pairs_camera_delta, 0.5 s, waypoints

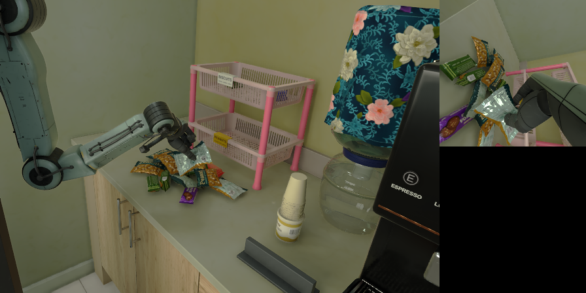R -99 25 1094, 51 66 54, -28 -47 84, 4, tips 20 39 149, 22 72 150, 8 52 89, -13 48 79. Base. Camera 632, 8 -91 -40

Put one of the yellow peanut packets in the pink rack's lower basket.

position x=+60 y=-59 z=+20 rotation rx=+3.5 ry=+9.6 rz=-18.2 grip=-2 thumb thumb_x=-1 thumb_y=+2 thumb_z=+0 index index_x=+0 index_y=+1 index_z=+0 middle middle_x=+0 middle_y=+0 middle_z=+0 ring ring_x=+0 ring_y=+0 ring_z=+1 | base forward=+0 left=+0 turn_left=+0.0
